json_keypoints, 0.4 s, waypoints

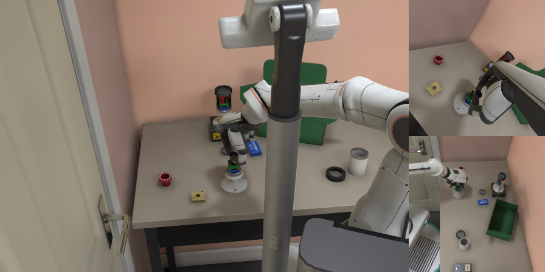R 327 373 103, 0 0 -100, 73 68 0, 6, tips 26 47 154, 25 85 158, 9 64 89, -14 60 80, -31 60 72. Base. Camera -612 58 854, 76 33 -56, 36 -93 -5
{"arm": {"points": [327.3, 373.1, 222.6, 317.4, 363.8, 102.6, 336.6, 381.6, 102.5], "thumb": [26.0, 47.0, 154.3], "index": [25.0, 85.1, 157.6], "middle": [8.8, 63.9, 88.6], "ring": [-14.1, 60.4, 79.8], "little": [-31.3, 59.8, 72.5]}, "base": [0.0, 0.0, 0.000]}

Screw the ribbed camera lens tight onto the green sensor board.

{"arm": {"points": [326.4, 368.3, 224.1, 316.6, 364.5, 104.1, 335.5, 371.1, 104.0], "thumb": [26.0, 61.7, 146.9], "index": [28.9, 65.8, 147.4], "middle": [8.9, 64.0, 88.5], "ring": [-14.2, 61.8, 78.9], "little": [-30.8, 59.7, 72.4]}, "base": [-0.1, -0.1, 0.000]}
